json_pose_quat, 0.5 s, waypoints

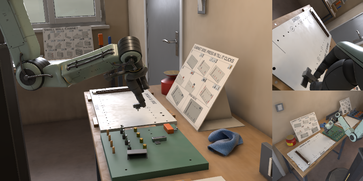R 423 301 88, 20 25 -95, -68 73 5, 1, tips 19 43 148, 22 71 150, 8 54 79, -13 51 70. Base. Camera 1021 -616 457, -54 79 -28, 83 55 -4
{"arm": {"position": [0.423, 0.301, 0.088], "rotation": [0.143, -0.358, 0.919, 0.081], "gripper": 0.001, "thumb": [0.019, 0.043, 0.148], "index": [0.022, 0.071, 0.150], "middle": [0.008, 0.054, 0.079], "ring": [-0.013, 0.051, 0.070]}, "base": [0.000, 0.000, 0.000]}

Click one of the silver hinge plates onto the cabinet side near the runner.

{"arm": {"position": [0.312, 0.359, 0.088], "rotation": [0.138, -0.359, 0.919, 0.083], "gripper": 0.000, "thumb": [0.020, 0.052, 0.146], "index": [0.023, 0.063, 0.147], "middle": [0.008, 0.053, 0.076], "ring": [-0.013, 0.051, 0.068]}}
